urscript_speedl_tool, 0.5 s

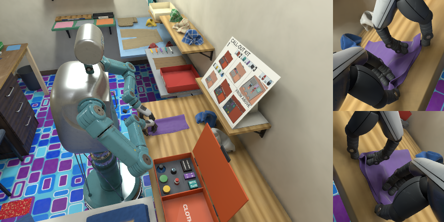R -108 996 911, 6 100 5, 75 -8 66, 30, tips 15 25 124, 21 69 125, 4 70 125. L -130 998 1003, 8 100 -3, -96 9 26, 17, tips 15 -33 123, 21 -65 125, 4 -66 125. Base. Camera 1012, 0 66 75, 100 0 0

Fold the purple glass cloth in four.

speedl(in_tool([0.000, 0.000, 0.000, 0.00, 0.00, 0.00]), a=5) # right
rq_move(224) # right
set_thumb([0.000, 0.017, -0.003]) # right
set_index([0.000, -0.011, -0.002]) # right
set_middle([0.000, -0.008, -0.002]) # right
speedl(in_tool([-0.002, -0.001, -0.001, 0.00, 0.00, 0.00]), a=5) # left
rq_move(179) # left
set_thumb([-0.001, 0.011, 0.003]) # left
set_index([0.000, -0.002, 0.001]) # left
set_middle([0.000, -0.002, 0.000]) # left
set_base([0.000, 0.000, 0.000])
